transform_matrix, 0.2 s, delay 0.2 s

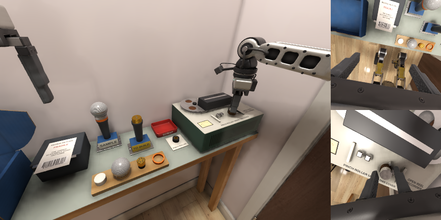R 422 -453 894, 0 0 -100, 68 -74 0, 34. L 381 132 1049, 0 0 -100, 0 -100 0, 110. Base. Camera 123 -35 1133, 80 -34 -50, -39 -92 0
right matrix: 0.737 0.676 0.001 0.422 0.676 -0.737 -0.003 -0.453 -0.002 0.003 -1.000 0.894; gripper: 0.034
left matrix: 1.000 0.002 0.001 0.381 0.002 -1.000 0.000 0.132 0.001 0.000 -1.000 1.049; gripper: 0.110
base: 0.000 0.000 0.000

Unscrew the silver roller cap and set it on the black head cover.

right matrix: 0.765 0.644 0.001 0.422 0.644 -0.765 -0.003 -0.453 -0.001 0.003 -1.000 0.894; gripper: 0.000
